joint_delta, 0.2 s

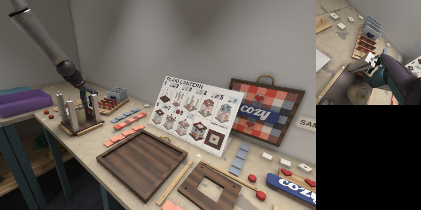R joints -31 48 -13 106 -52 -1 69, 534 166 99, -14 -4 -99, 98 13 -14, 11, tips 15 34 124, 23 60 125, 6 60 125, -10 40 65, -21 39 59. Torso joints 777. Base. Camera 239 -646 466, 67 62 -41, 69 -72 4

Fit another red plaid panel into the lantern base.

R611416636511493600440501t500500500i500500500m500499500r500500501l500500500 B500500500
